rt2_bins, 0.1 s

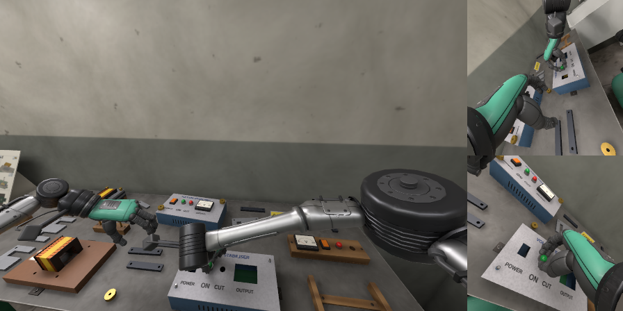R 413 123 84, -5 -1 -100, 100 0 -5, 14, tips 14 33 124, 24 61 125, 6 64 125, -10 43 56, -22 42 51. L 418 327 160, 9 -22 -97, -32 92 -24, 66, tips 15 -6 125, 24 -87 125, 6 -87 125, -10 -40 66, -21 -39 59. Base. Camera 126 11 542, 92 11 -38, 12 -99 -1

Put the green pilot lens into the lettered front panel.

0 128 128 132 128 125 127 208 128 128 128 128 129 128 128 129 128 128 128 128 128 128 128 128 128 128 128 128 128 78 128 128 128 128 128 128 128 128 128 128 128 128 128 128 128 128 128 128
